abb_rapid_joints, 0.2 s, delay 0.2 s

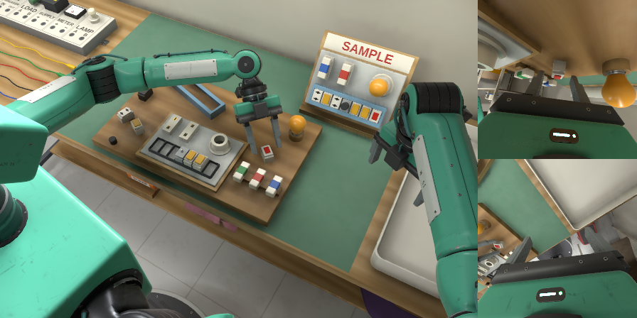R joints 112 56 -104 95 -78 93 -126, 604 -361 218, 0 1 -100, -28 -96 -1, 110. L joints 69 18 -71 74 109 -81 106, 605 -42 62, -38 -58 -72, 83 -55 1, 54. Torso joints 563. Camera 68 -448 942, 43 40 -81, 64 -77 -4
T_ROB_R: MoveAbsJ [111.6,56.1,-104.2,94.9,-77.7,92.6,-126.2], vmax, fine, tool0;
T_ROB_R: g_MoveTo 110.0;
T_ROB_L: MoveAbsJ [68.7,18.0,-70.9,73.6,108.7,-81.4,106.1], vmax, fine, tool0;
T_ROB_L: g_MoveTo 54.0;
Set_torso [563.2];

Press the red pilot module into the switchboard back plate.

T_ROB_L: MoveAbsJ [77.5,13.0,-78.0,74.0,99.3,-89.6,101.9], vmax, fine, tool0;
